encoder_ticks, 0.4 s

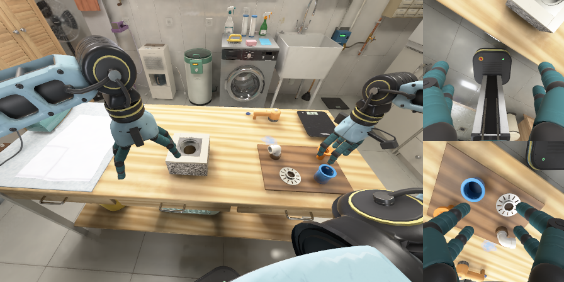R joints 51 130 -65 117 -70 74 79, 242 -541 190, 0 2 -100, 0 100 2, 58, tips 19 -37 131, 19 37 131, -19 37 131, -19 -37 131. L joints 105 15 -85 94 -75 97 -10, 411 -14 276, 0 0 -100, 0 -100 0, 112, tips 19 66 131, 19 -66 131, -19 -66 131, -19 66 131. Torso joints 691. Base. Camera 124 -39 592, 62 -32 -72, -46 -89 0
2634,3526,1307,3376,1248,2894,2949,58,19,-37,131,19,37,131,-19,37,131,-19,-37,131,3243,2219,1076,3115,1196,3154,1937,112,19,66,131,19,-66,131,-19,-66,131,-19,66,131,691,0,0,2048

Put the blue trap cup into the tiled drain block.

2624,3450,1153,3267,1190,2764,2873,60,19,-38,131,19,38,131,-19,38,131,-19,-37,131,3243,2219,1075,3115,1196,3155,1937,112,19,66,131,19,-66,131,-19,-66,131,-19,66,131,691,0,0,2048
